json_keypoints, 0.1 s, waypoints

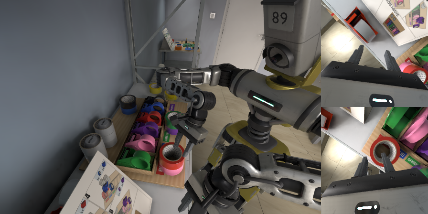R 419 -68 152, 33 2 -94, 12 -99 2, 40. L 536 130 169, 37 -2 -93, -6 -100 0, 61. Base. Camera 662 192 605, -41 -70 -59, -87 50 1
{"right": {"points": [379.2, -70.3, 265.4, 415.6, -38.1, 151.6, 422.6, -97.9, 152.8]}, "left": {"points": [491.0, 132.6, 280.5, 533.5, 89.8, 169.2, 538.5, 170.6, 169.4]}, "base": [0.0, 0.0, 0.000]}

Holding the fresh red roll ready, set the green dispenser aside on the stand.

{"right": {"points": [384.2, -63.9, 263.0, 421.6, -30.3, 150.0, 428.0, -90.2, 150.3]}, "left": {"points": [492.1, 132.1, 281.1, 533.3, 89.4, 169.2, 538.1, 170.3, 169.4]}}
